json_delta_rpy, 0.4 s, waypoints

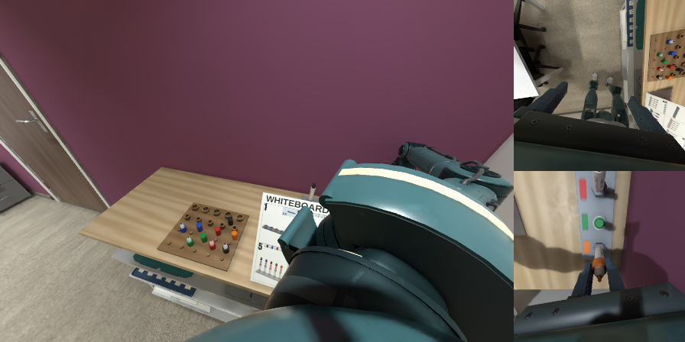R -18 -792 134, 1 0 -100, 57 -82 1, 24. L 393 140 443, 0 0 -100, 0 -100 0, 110. Base. Head -52 36. Camera 83 -69 630, 50 -64 -59, -79 -62 0

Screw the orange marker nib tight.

{"right": {"position": {"x": 0.1, "y": 0.0, "z": 0.0}, "rotation": {"roll": 0.3, "pitch": 0.3, "yaw": -27.6}, "grip": 0.19}, "base": {"forward": 0.0, "left": 0.1, "turn_left": 0.0}}
